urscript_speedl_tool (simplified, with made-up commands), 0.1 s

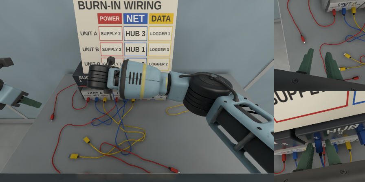R -116 401 400, 0 78 63, 100 -1 1, 28. L -383 344 249, 10 95 30, 94 0 -34, 28. Base. Head 0 48. Camera 546, 0 74 67, 100 0 0

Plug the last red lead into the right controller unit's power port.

right: speedl(in_tool([0.002, 0.000, -0.048, 0.00, 0.00, 0.00]), a=5)
right: rq_move(190)
left: speedl(in_tool([0.001, 0.052, 0.001, -0.14, 0.00, 0.41]), a=5)
left: rq_move(197)
set_base([0.000, 0.000, 0.00])
set_head([0.00, 0.00])
